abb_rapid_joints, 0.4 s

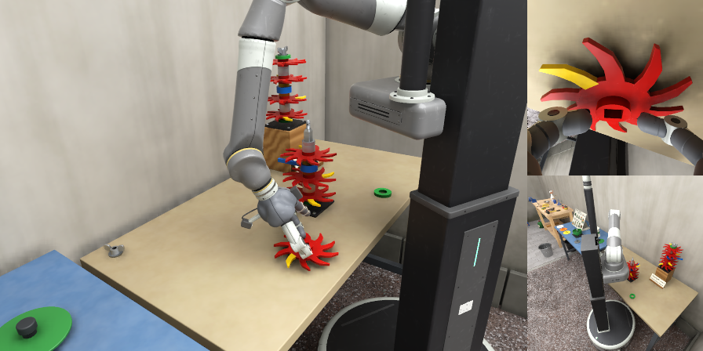R joints -79 63 7 105 -11 48 90, 55 354 32, -18 -47 -87, 94 -35 0, 47, tips 0 -36 158, 30 124 157, 0 34 160, -30 120 161. Torso joints 882. Base. Camera -684 760 601, 85 -35 -41, -40 -91 -6
MoveAbsJ [-78.7,63.3,6.8,104.7,-11.0,48.0,90.0], vmax, fine, tool0;
g_MoveTo 47.0;
Set_thumb [0.0,-36.4,158.0];
Set_index [30.3,124.4,157.2];
Set_middle [0.0,33.9,160.2];
Set_ring [-30.3,119.7,161.4];
Set_torso [881.9];
Set_base [0.0,0.0,0.0];

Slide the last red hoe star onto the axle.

MoveAbsJ [-78.7,63.6,6.8,104.7,-10.9,47.7,90.0], vmax, fine, tool0;
g_MoveTo 31.9;
Set_thumb [0.0,-28.6,158.0];
Set_index [30.3,124.2,157.5];
Set_middle [0.0,25.4,160.2];
Set_ring [-30.3,124.7,156.4];
